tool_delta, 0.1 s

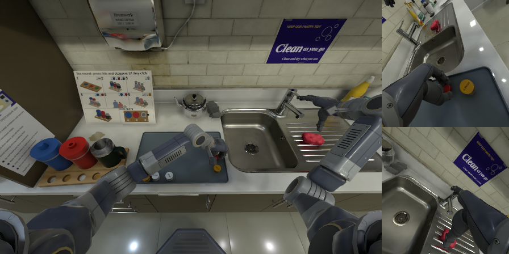R 483 428 427, 0 98 21, -1 -21 98, 96, tips -12 -11 117, 26 138 102, 4 140 113, -16 134 108, -36 121 88. L 127 623 350, 0 100 0, -94 0 -35, 16, tips 15 -28 125, 24 -58 126, 6 -61 126, -10 -40 66, -22 -39 60. Base. Head 0 49. Camera 651, 0 75 66, 100 0 0

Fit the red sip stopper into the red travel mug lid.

R500500500i500501499m499500500r500499500l500500500 L500500500500500500485t500495499i499503499m500502499r500500500l500500500 B500500500
